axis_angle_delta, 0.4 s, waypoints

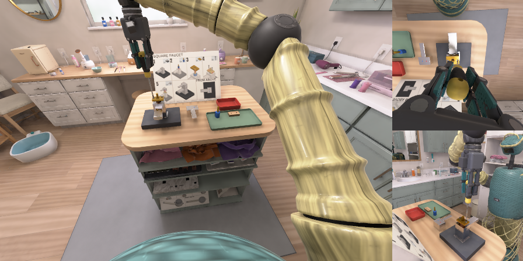R 765 158 300, 0 0 -100, 21 98 0, 31. Base. Camera 132 -34 463, 76 -2 -65, -4 -100 -2

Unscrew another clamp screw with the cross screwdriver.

position: 0.1 -0.1 -0.2; rotation: 0.01 0.03 1.00 15.0; gripper: 0.0
base: 0.0 0.0 0.0
